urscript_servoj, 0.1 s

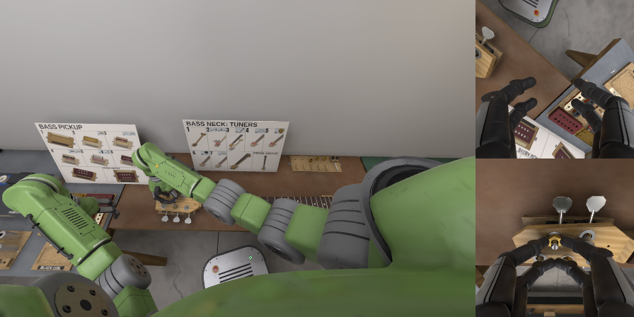R joints -43 28 29 36 147 124 -75, 431 192 64, -20 5 -98, -24 -97 0, 14, tips 18 -15 146, 18 15 146, -18 6 143, -18 -7 143. L joints 35 -28 80 60 123 145 20, 386 411 134, 0 0 -100, -39 92 0, 55, tips 19 36 147, 18 -36 147, -18 -36 147, -18 35 147. Torso joints 830. Base. Head -16 57. Camera 101 -17 783, 52 -15 -84, -28 -96 0
servoj([-0.7547, 0.4946, 0.5093, 0.6305, 2.5611, 2.1695, -1.3093]) # right
rq_move(227) # right
set_thumb([0.018, -0.015, 0.146]) # right
set_index([0.018, 0.015, 0.146]) # right
set_middle([-0.018, 0.006, 0.143]) # right
set_ring([-0.018, -0.007, 0.143]) # right
servoj([0.6126, -0.4970, 1.3904, 1.0463, 2.1407, 2.5259, 0.3564]) # left
rq_move(143) # left
set_thumb([0.019, 0.036, 0.147]) # left
set_index([0.018, -0.036, 0.147]) # left
set_middle([-0.018, -0.036, 0.147]) # left
set_ring([-0.018, 0.035, 0.147]) # left
set_torso([0.830])
set_base([0.000, 0.000, 0.0000])
set_head([-0.2794, 0.9951])

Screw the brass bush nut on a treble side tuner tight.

servoj([-0.7438, 0.4226, 0.4839, 0.7954, 2.6249, 2.1178, -0.7585]) # right
rq_move(255) # right
set_thumb([0.018, -0.004, 0.142]) # right
set_index([0.018, 0.001, 0.140]) # right
set_middle([-0.018, -0.001, 0.140]) # right
set_ring([-0.018, 0.000, 0.140]) # right
servoj([0.6131, -0.4964, 1.3896, 1.0462, 2.1412, 2.5250, 0.3565]) # left
set_index([0.018, -0.035, 0.146]) # left
set_base([0.000, 0.000, 0.0001])
